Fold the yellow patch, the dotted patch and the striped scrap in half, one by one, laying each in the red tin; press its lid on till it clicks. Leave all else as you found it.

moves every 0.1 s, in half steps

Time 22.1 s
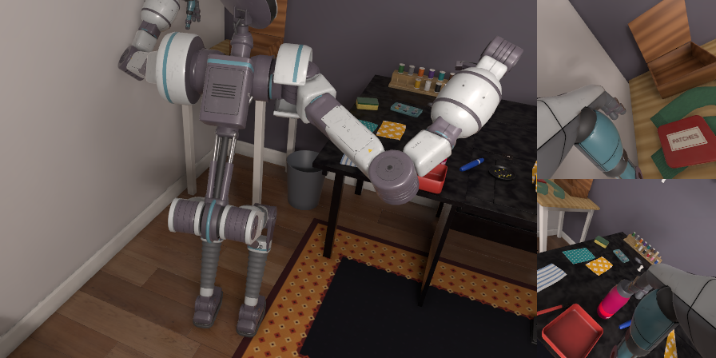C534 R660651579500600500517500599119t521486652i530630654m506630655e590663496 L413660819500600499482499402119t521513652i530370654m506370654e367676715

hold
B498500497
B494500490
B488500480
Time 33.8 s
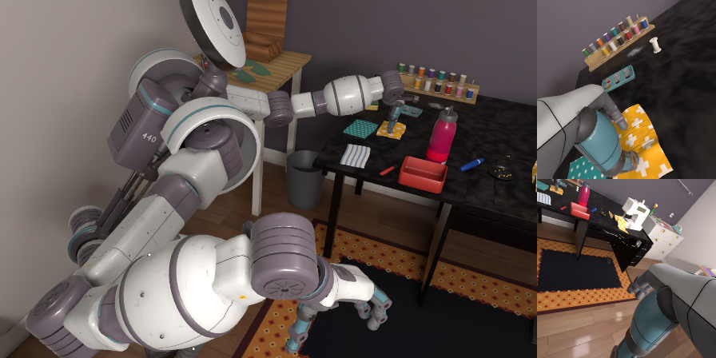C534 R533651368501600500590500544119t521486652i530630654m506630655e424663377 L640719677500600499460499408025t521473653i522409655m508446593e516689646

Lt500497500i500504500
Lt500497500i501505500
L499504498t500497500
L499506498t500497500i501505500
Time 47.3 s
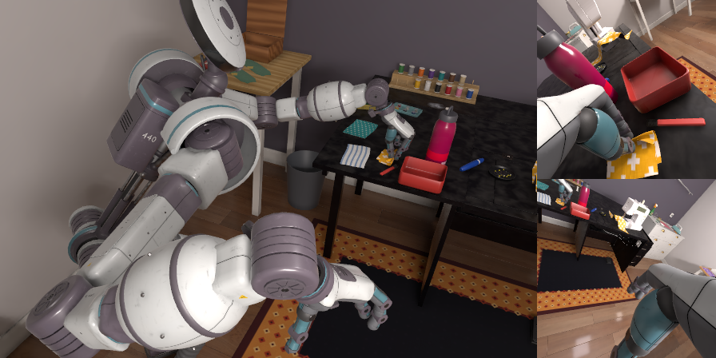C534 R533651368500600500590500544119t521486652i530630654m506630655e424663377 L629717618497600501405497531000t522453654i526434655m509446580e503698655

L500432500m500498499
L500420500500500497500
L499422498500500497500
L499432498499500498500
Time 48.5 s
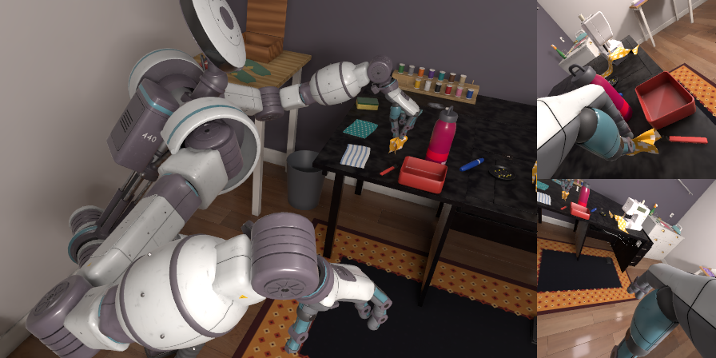C534 R533651368500600500590500544119t521486652i530630654m506630655e424663377 L629696618499600500405499531000t522453654i526434655m509444579e507689656

hold
hold
hold
hold
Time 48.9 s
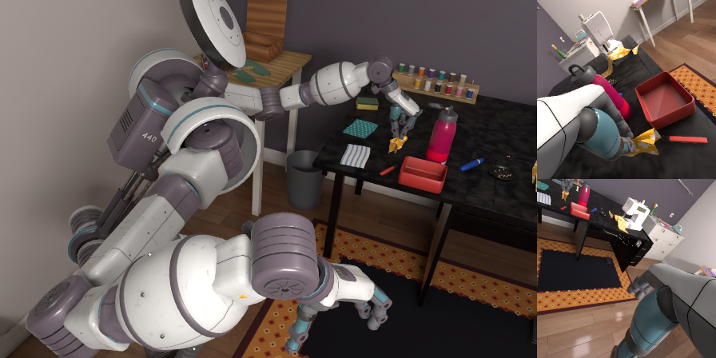C534 R533651368500600500590500544119t521486652i530630654m506630655e424663377 L629696618499600500405499531000t522453654i526434655m509444579e507689656

hold
hold
hold
L498472494499500498500
L496444483
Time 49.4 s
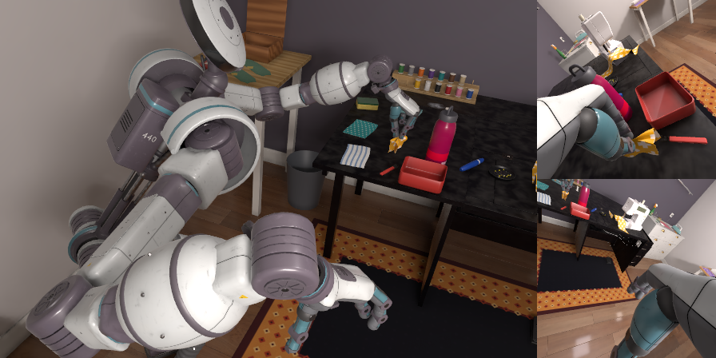C534 R533651368500600500590500544119t521486652i530630654m506630655e424663377 L629694617500600500405500531000t522453654i526434655m509444579e508688656

L489436447500496500500e519472494
L485450411500492500500
L491470387500488500500
L506486383500486500500
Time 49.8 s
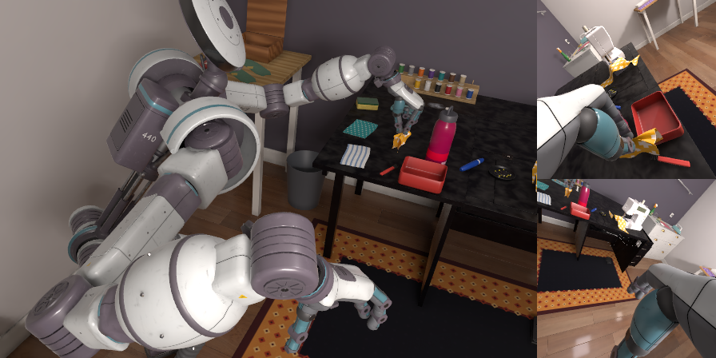C534 R533651368500600500590500544119t521486652i530630654m506630655e424663377 L626683601500600500403500526000t522453654i526434655m509444579e513685652

L543494396500486500500
L576496417500486500500
L601502440500488500500
L610510462500490500500
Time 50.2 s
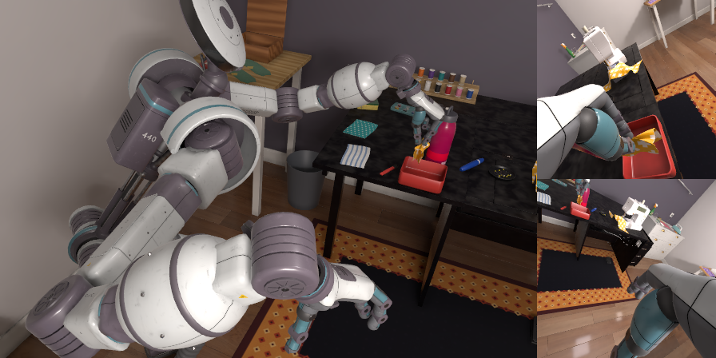C534 R533651368500600500590500544119t521486652i530630654m506630655e424663377 L640682582500600500401500516000t522453654i526434655m509444579e526680636

L592512482500492497500
L567514493500494497500e527474464
L534510500
L513502502
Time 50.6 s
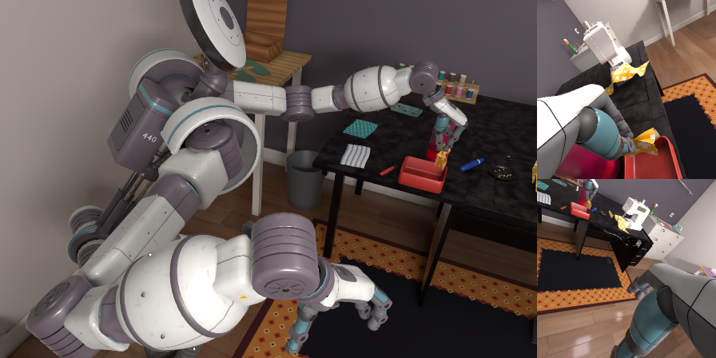C534 R533652368500600500590500544119t521486652i530630654m506630655e424663377 L655685579499600500401499512000t522453654i526434655m509444579e534674627

hold
hold
hold
hold
hold
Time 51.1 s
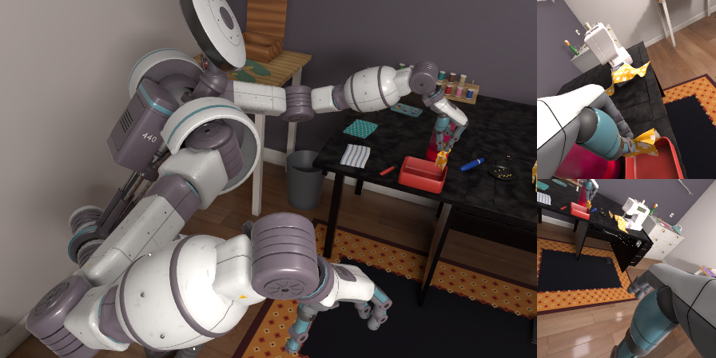C534 R533651368500600500590500544119t521486652i530630654m506630655e424663377 L655685579500600500401500512000t521453654i526434655m509444579e534674627

L498524501499502490500
L496548501499502480500
L493570504498502476500
L491574502496502474500
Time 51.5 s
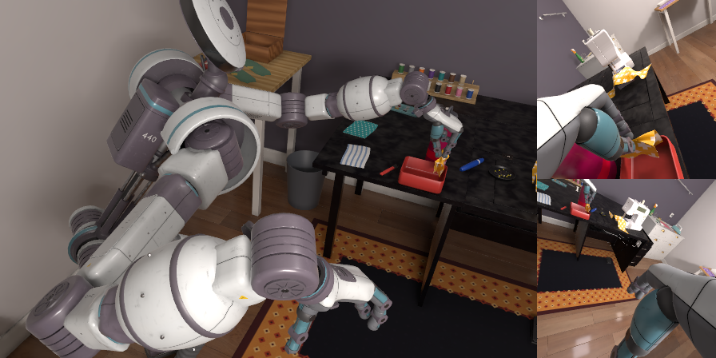C534 R533651368501600500590500544119t521486652i530630654m506630655e424663377 L655693579512599499402512513000t522453654i526434655m509444579e528685631

L482572507496502477500
L474562509497502481500
L468554514498500488500
L463548515499500493500e452542527
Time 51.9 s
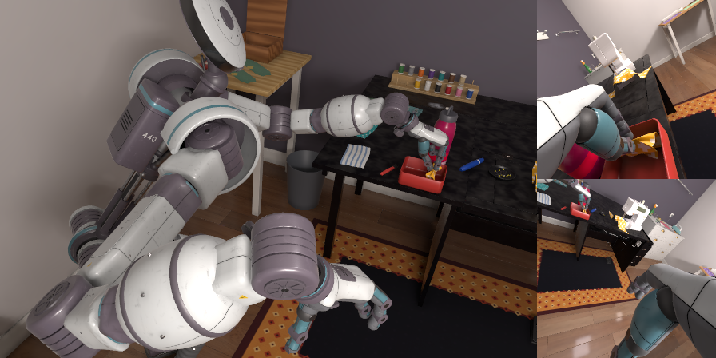C534 R533651368501600500590500544119t521486652i530630654m506630655e424663377 L651707581525597497404525513000t521453654i526434655m509444579e516700636

L465542514499500496500e457534526
L469538513499500496500
L481524508
hold
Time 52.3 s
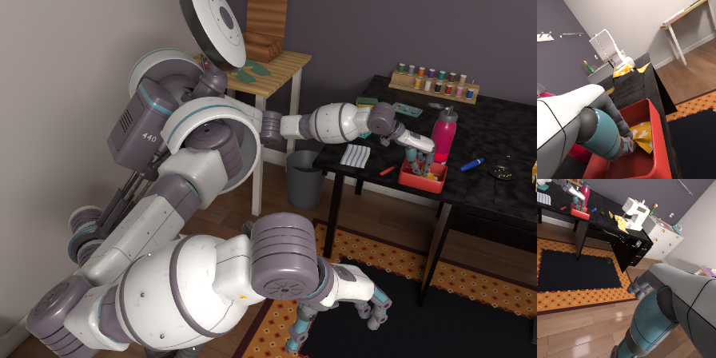C534 R533651368501600500590500544119t521486652i530630654m506630655e424663377 L645714584529596496405529513000t521453654i526434655m509444579e508707640

hold
hold
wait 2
Li501510497
Lt500498499i499500500m500501504
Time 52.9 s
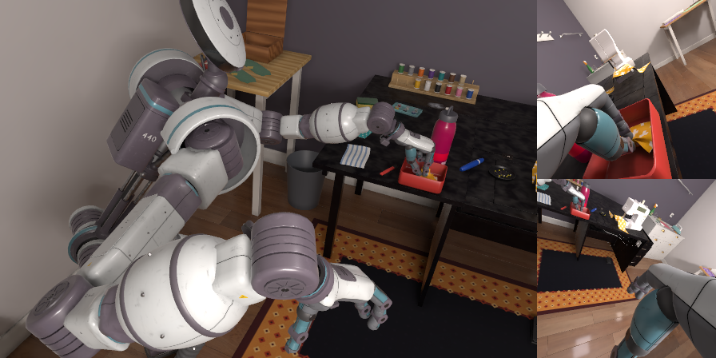C534 R533651368500600500590500544119t521486652i530630654m506630655e424663377 L645714584528596496405528513000t521453654i526434655m509444579e508707640

Lt500514500i497482501m500500507
Lt500524499i497479499m500502510
Lt500524499i497474499m500500508
Lt500514499
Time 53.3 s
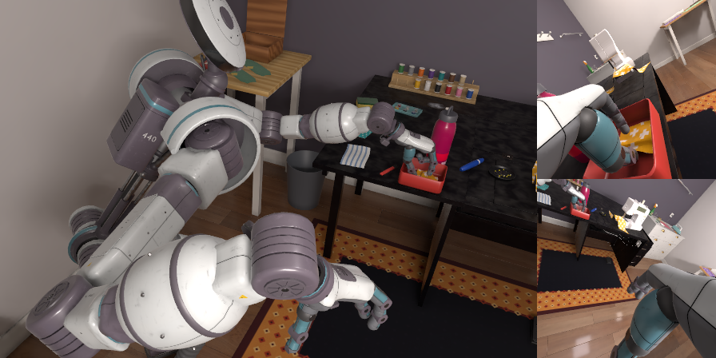C534 R533651368500600500590500544119t521486652i530630654m506630655e424663377 L645714584528596496405528513023t521473654i523415655m509445589e508707640

Lm499500503
Lm499501503
Lm500500502
Lm500500501
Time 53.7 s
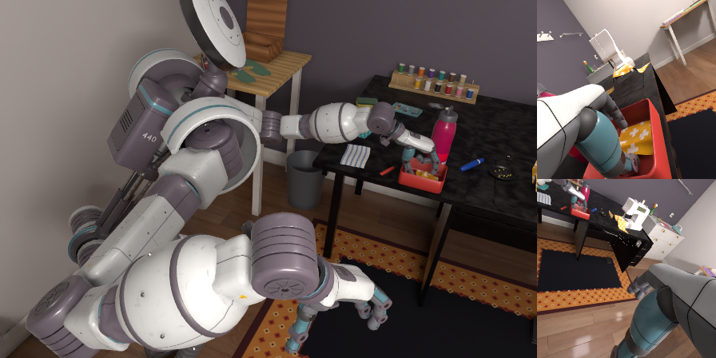C534 R533651368500600500590500544119t521486652i530630654m506630655e424663377 L645714584528596496405528513033t521478653i522405655m508445592e508707640

L498494501
L491472508500498503500
L484442519501494507500
L482414534502488514500
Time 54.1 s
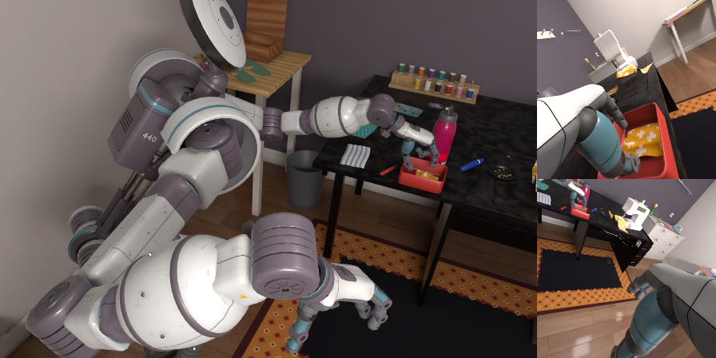C534 R533651368500600500590500544119t521486652i530630654m506630655e424663377 L642706587525597497404525510033t521478653i522405655m508445592e509704642

L479404549501482520500e529432522
L471418574500472518500e516438531
L465444598500464516500
L461472612499460514500
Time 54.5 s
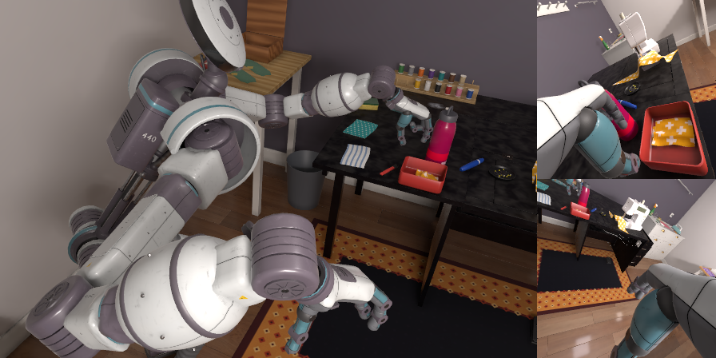C534 R533652368500600500590500544119t521486652i530630654m506630655e424663377 L635691604513599501402513489033t521478653i522405655m508445592e512693648

L458486617499458511500
L456494618499458508500e467492541
L456498618500458506500e465492543
L456500618500458506500e467492538
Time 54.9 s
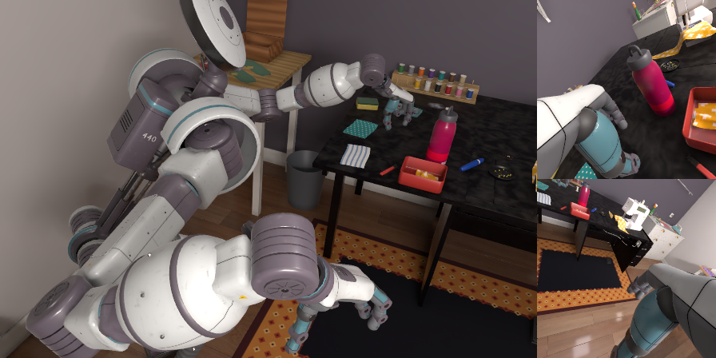C534 R533652368501600500590500544119t521486652i530630654m506630655e424663377 L626689629507600503409508459033t521478653i522405655m508445592e505691657

L458500617500456506500e469492534
L458498617498456507500e470490533
L456502618498458507500e471492530
L456512618497460505500e466496528
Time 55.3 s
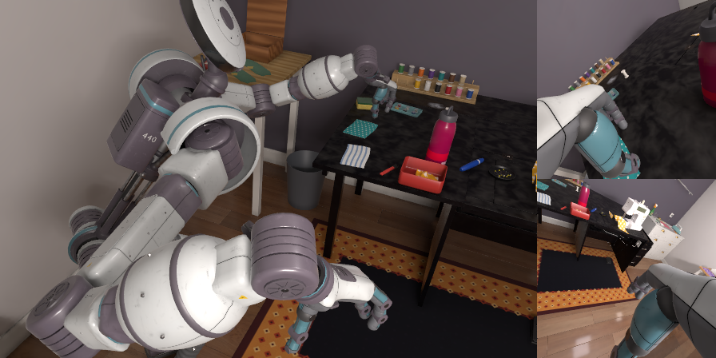C534 R533651368501600500590500544119t521486652i530630654m506630655e424663377 L617689654503600502426503433033t521478653i522405655m508445592e499690664

L458524617498462504500e464500528
L458540611498466504500
L463546599498472504500
L471544577500480503500
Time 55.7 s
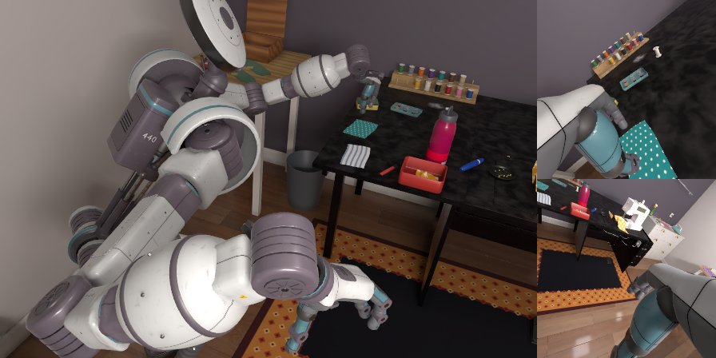C534 R533651368501600500590500544119t521486652i530630654m506630655e424663377 L608697677500600499444499417033t521478653i522405655m508445592e491691669

L482538550501488502500
L491520523501494502500
L497506505
hold
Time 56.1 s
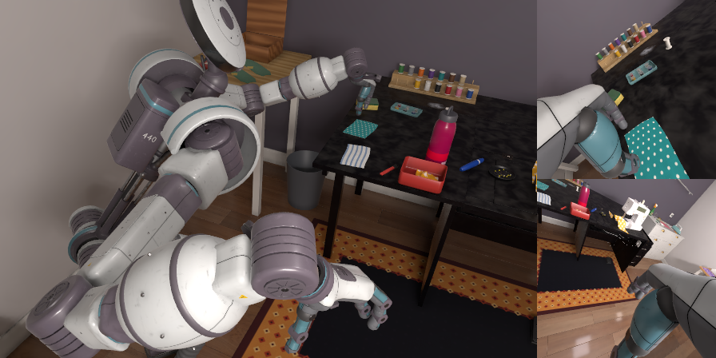C534 R533651368500600500590500544119t521486652i530630654m506630655e424663377 L606701681499600500447499415033t521478653i522405655m508445592e488693670

hold
L502506499
L503524495
L505546490499502498500
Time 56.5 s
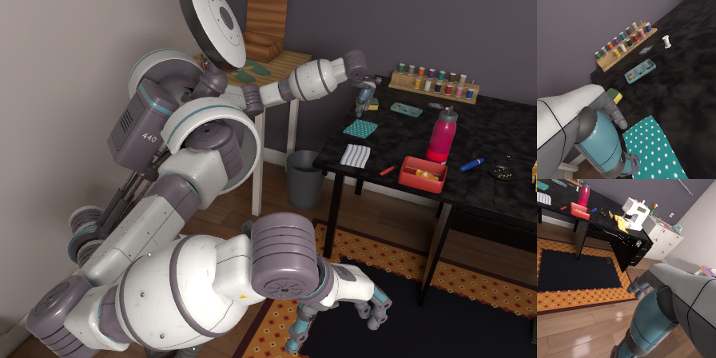C534 R533651368500600500590500544119t521486652i530630654m506630655e424663377 L607705680499600500447499415033t521478653i522405655m508445592e487694670

L505566488
L505570490
L503558495
L502536499502500499500
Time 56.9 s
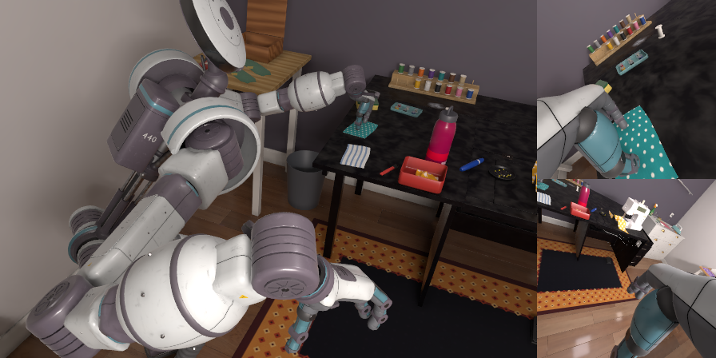C534 R533651368500600500590500544119t521486652i530630654m506630655e424663377 L608717679499600499446499416033t521478653i522405655m508445592e485701667

L499518498
L499508498
hold
hold
Li500501499
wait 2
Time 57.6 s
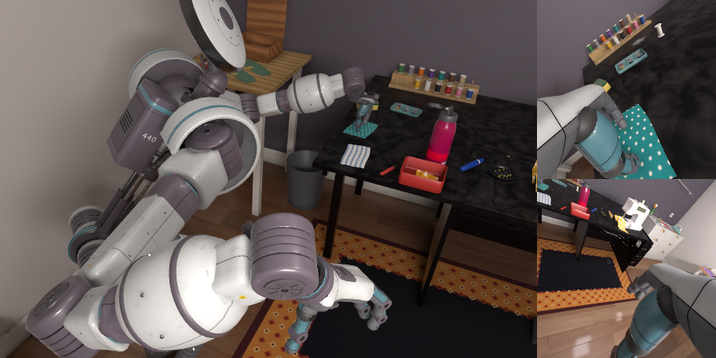C534 R533651368501600500590500544119t521486652i530630654m506630655e424663377 L608719678500600500446500416031t521478653i522406654m508445592e484702667

hold
hold
L501506502500500500500t500501500
L501504502498500501500
hold
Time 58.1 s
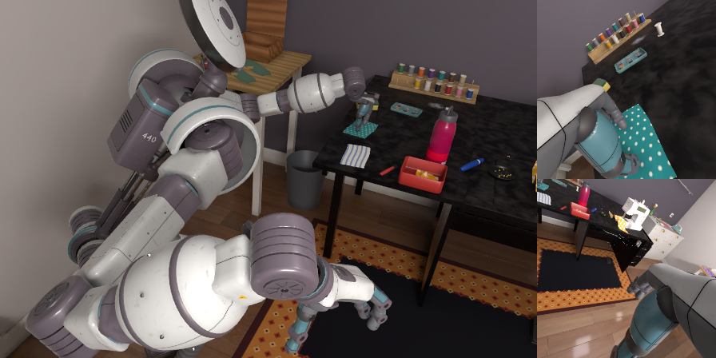C534 R533651368501600500590500544119t521486652i530630654m506630655e424663377 L608719679499600499446498416032t521478653i522406654m508445592e485701667

Li499499501
hold
hold
hold
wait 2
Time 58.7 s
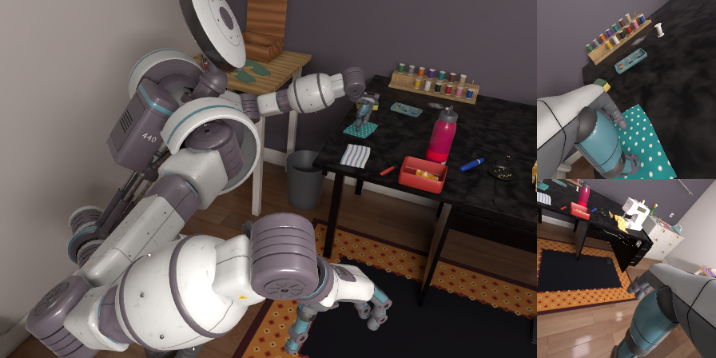C534 R533651368501600500590500544119t521486652i530630654m506630655e424663377 L608718679500600499446499416032t521478653i521407655m508446592e485702667

L498506501500500500500
hold
L500504500500500500500i500498500
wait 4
Lt500496500i500504500
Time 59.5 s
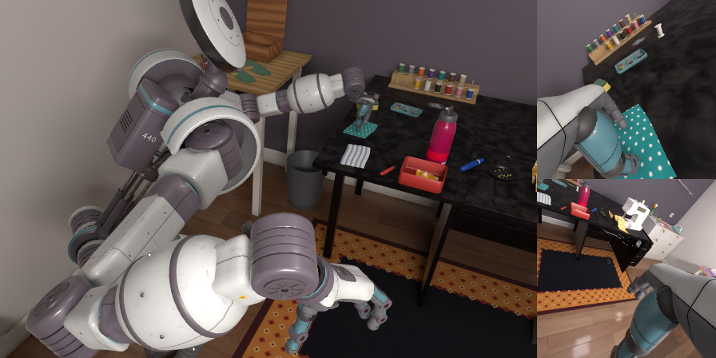C534 R533651368501600500590500544119t521486652i530630654m506630655e424663377 L608719678500600499446500416032t521478653i522405655m508446592e484702667

Lt500495500i500505500
hold
Lt500496500i501506500
Lt500497500i501506500
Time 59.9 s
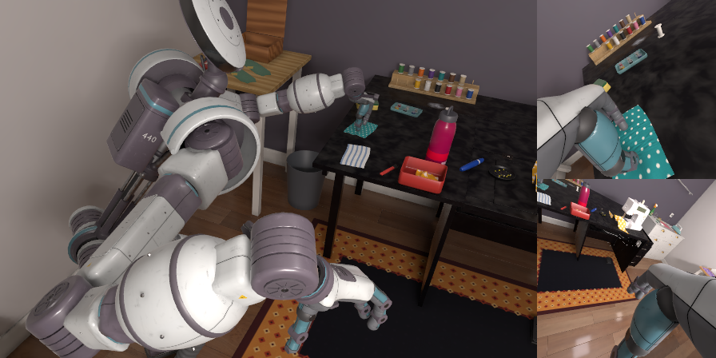C534 R533651368501600500590500544119t521486652i530630654m506630655e424663377 L608718679500600500446500416025t521473653i522410655m508446592e484702667

Lt500497500i501506500
L498506501t500497500i500506500
Lt500496500i500506500
Lt500496500i500506500
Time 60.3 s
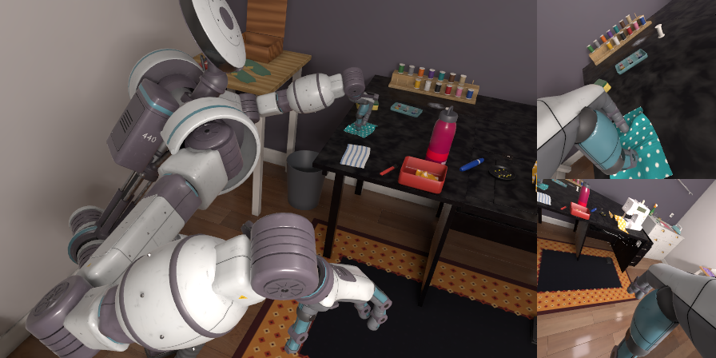C534 R533651368501600500590500544119t521486652i530630654m506630655e424663377 L608718679501600500446500416019t521470653i522415655m508446592e484702667

L500504500t500496500i501507500
Lt500496500i501508499
L500506500t500496500i501508499
Lt500496500i501507500
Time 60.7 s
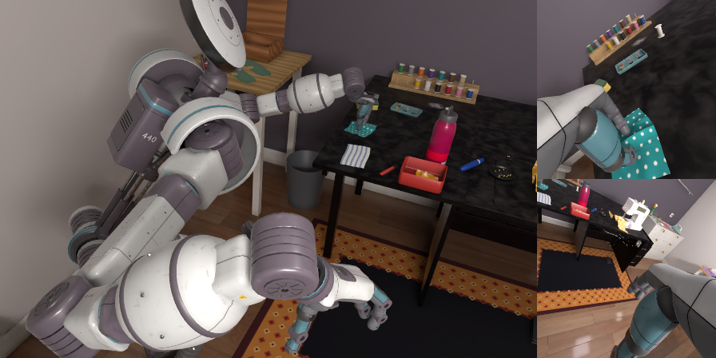C534 R533651368501600500590500544119t521486652i530630654m506630655e424663377 L608718679500600500446500416011t521466653i524423655m508446592e484702667

Lt500496500
Lt500496500i501505500
Lt500495500i501506500
Lt500495500i501507500
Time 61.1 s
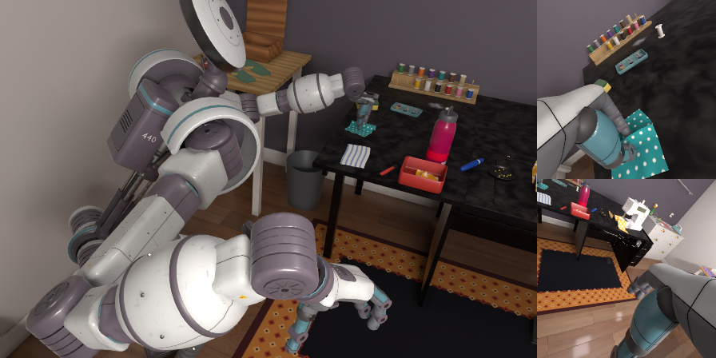C534 R533651368501600500590500544119t521486652i530630654m506630655e424663377 L608718679501600500446500416004t521461653i524428656m508446592e484702667

L499504498t500495500i501507500
Lt500495500i501508499
L500506500t500495500i501508498
Lt500495500
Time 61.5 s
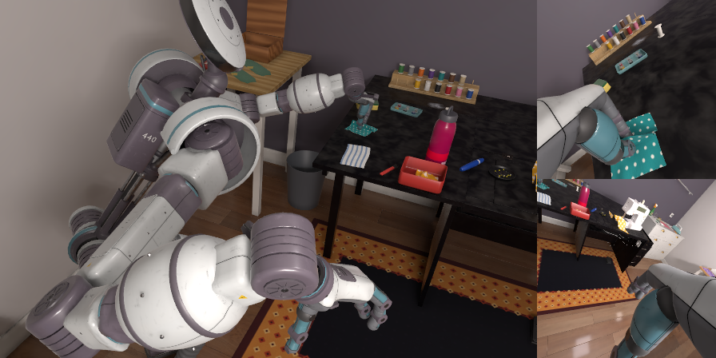C534 R533651368501600500590500544119t521486652i530630654m506630655e424663377 L608718679500600500446500416000t521456654i525435655m508446592e484702667

Lt500495500
Lt500496499i500504499
Lt501493497i502509497m500500497
Lt501492497i502510497m500500496
L500504500
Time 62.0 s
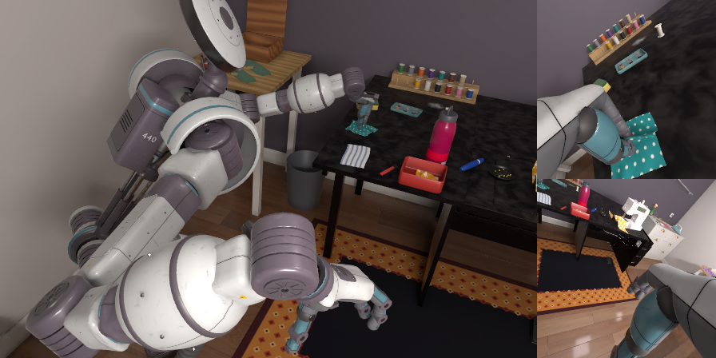C534 R533651368501600500590500544119t521486652i530630654m506630655e424663377 L608718679500600499446499416000t521455653i526435655m508445589e484702667

Lm500500496
Li501509497m500500496
L500500500m500500496
L500484500m500500496
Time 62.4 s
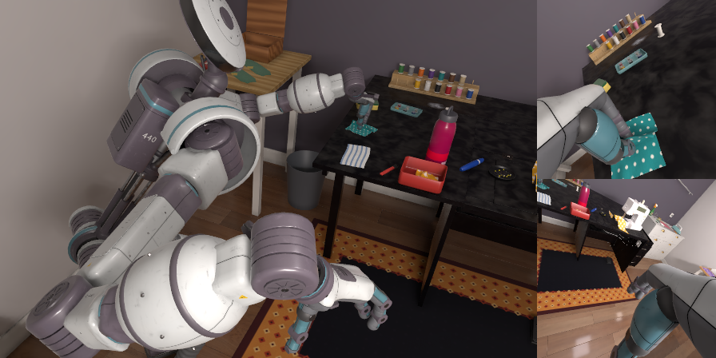C534 R533651368500600500590500544119t521486652i530630654m506630655e424663377 L608718679500600499446499416000t521456653i525435655m508445585e484702667

L502458499500502500500m500500496
L504424492500504500500m501500496
L504398481500508500500m501500497
L510394463501516502500m500499497e532452507
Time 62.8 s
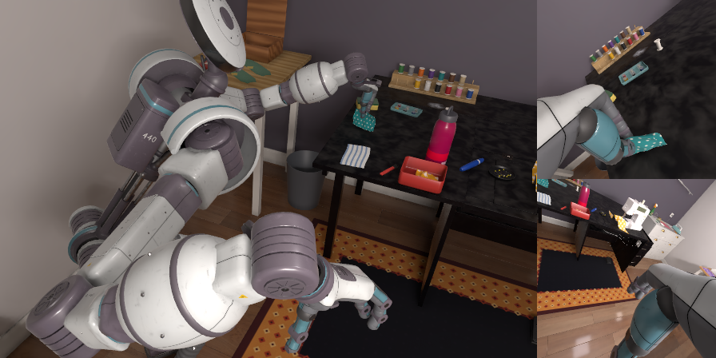C534 R533651368500600500590500544119t521486652i530630654m506630655e424663377 L608701676500600500442500418000t521456653i525435655m509445580e488696668

L519402442501524502500e535454502
L527426417500534500500e538468492
L534452398500540500500e537484482
L536474388500544500500e537494476
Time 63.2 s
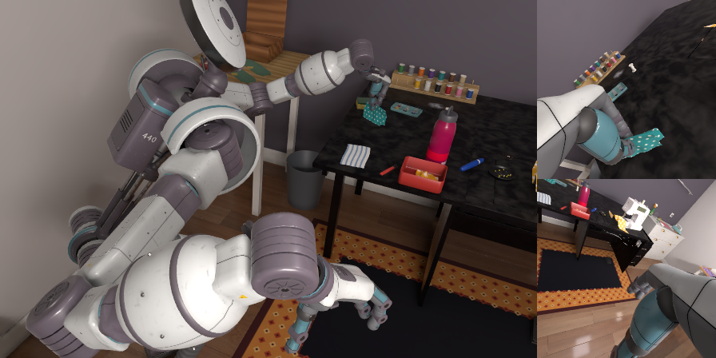C534 R533651368500600500590500544119t521486652i530630654m506630655e424663377 L614687657500600501423500436000t521456653i525435655m509444578e496689666

L538486384498544501500e536498472
L535492384498544501500
L537490382499544498500
L538492384499546498500
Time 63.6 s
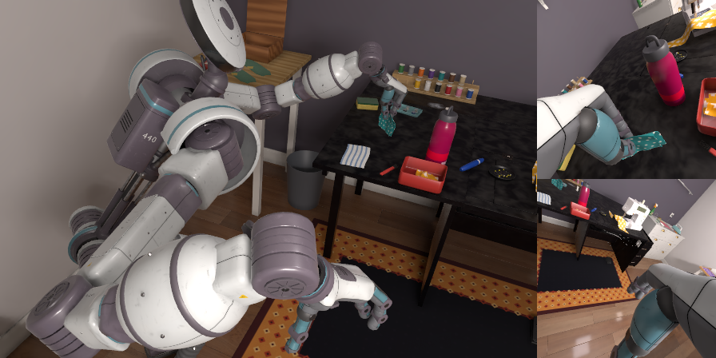C534 R533651368500600500590500544119t521486652i530630654m506630655e424663377 L622685632500600501407500464000t521456653i525435655m509444578e504689659

L538492384498546501500
L538494384498544501500e545490460
L537496382499542498500e543490458
L537500385499540498500e542492454
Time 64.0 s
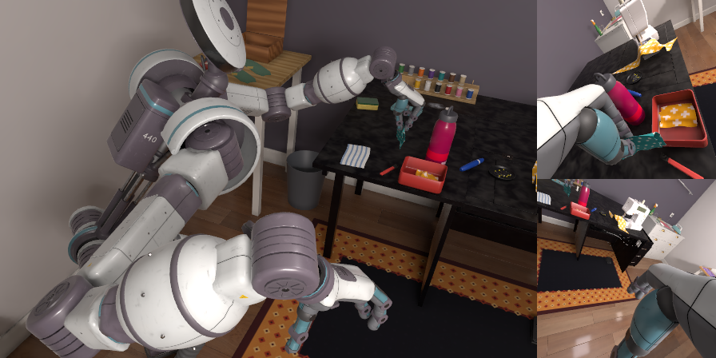C534 R533651368500600500590500544119t521486652i530630654m506630655e424663377 L630683607500600501400500496000t521456653i525435655m509444578e514687650

L535506387497538500500
L532510405497530500500
L525512427499520498500
L514508457499512498500
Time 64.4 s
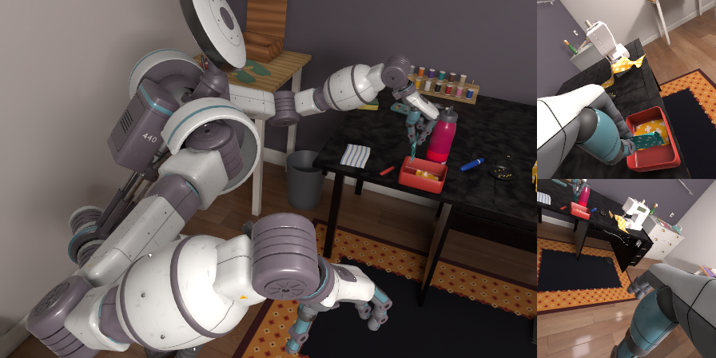C534 R533652368500600500590500544119t521486652i530630654m506630655e424663377 L635685588500600501401500516000t521455653i525435655m509444578e522686640

L506504485
hold
hold
hold
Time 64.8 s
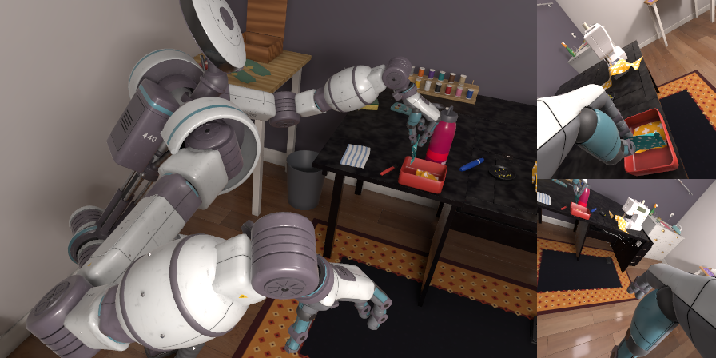C534 R533651368500600500590500544119t521486652i530630654m506630655e424663377 L636685587500600500402500517000t521456653i525435655m509444578e523686639

hold
hold
hold
L500520500502500509500
L503544500503502519500
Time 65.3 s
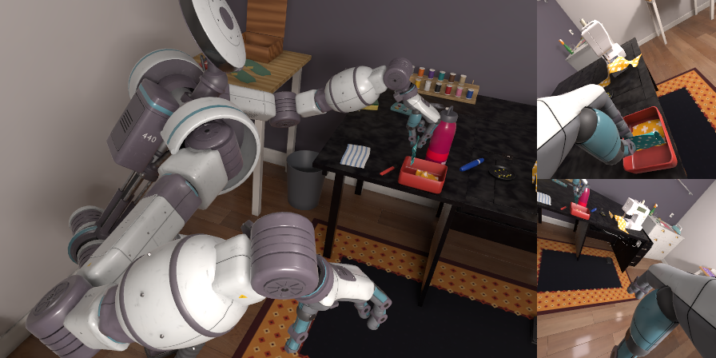C534 R533651368501600500590500544119t521486652i530630654m506630655e424663377 L636688587496600501402496517000t521456653i525435655m509444578e523686638

L510562499504502526500
L514568498505500527500
L522564492504500523500
L529554488503500516500
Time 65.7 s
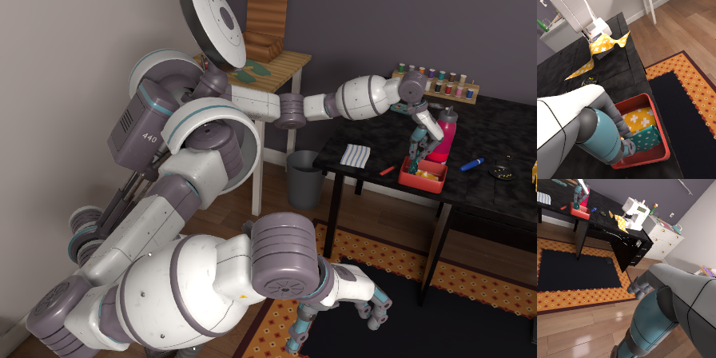C534 R533651368500600500590500544119t521486652i530630654m506630655e424663377 L639702586478597503404477518000t521456653i525435655m509444578e528684632

L535546486502500509500
L537542485501500504500
L537538485503500503500
L532532486503500503500
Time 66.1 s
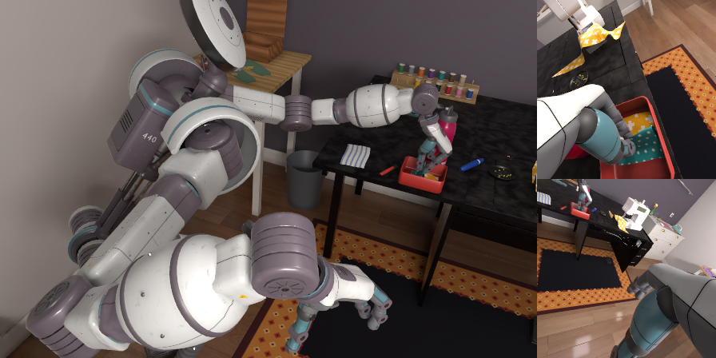C534 R533651368500600500590500544119t521486652i530630654m506630655e424663377 L646710583473596505406472518000t521456653i525435655m509444578e533682623

L519520492
hold
hold
hold
